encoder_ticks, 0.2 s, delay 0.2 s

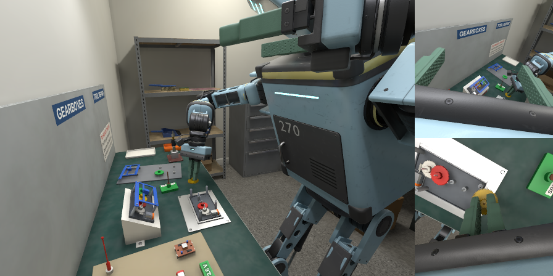R joints 90 60 -88 130 -116 70 33, 398 -209 88, 21 19 -96, 64 -77 -2, 10. L joints 60 78 -7 136 -71 33 -3, 403 201 499, 56 -83 -7, -83 -55 -6, 110. Torso joints 456. Base. Camera 560 470 460, -30 -91 -30, -95 32 -2
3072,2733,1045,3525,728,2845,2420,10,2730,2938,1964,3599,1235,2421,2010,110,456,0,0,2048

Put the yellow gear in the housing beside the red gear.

3078,2621,1014,3508,706,2834,2382,8,2734,2938,1962,3600,1234,2422,2012,110,456,0,0,2048
